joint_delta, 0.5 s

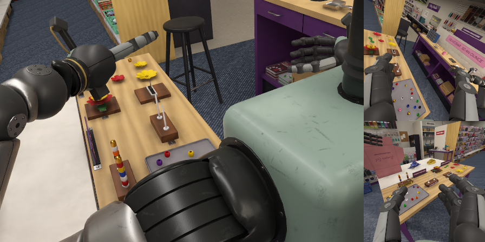R joints -8 40 48 140 -69 14 165, 452 -261 300, 69 71 -15, 72 -69 1, 70, tips 0 -48 152, 23 59 148, 0 40 152, -23 39 152. L joints 31 61 17 144 -62 1 -136, 476 171 433, 70 -70 -15, -60 -69 41, 126, tips 0 76 145, 23 -74 147, 0 -74 147, -23 -74 147. Torso joints 712. Base. Camera -176 317 668, 79 -31 -53, -43 -89 -12

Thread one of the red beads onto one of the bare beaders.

R500500500500500500500463t500522494i500490499m500483495r500458489
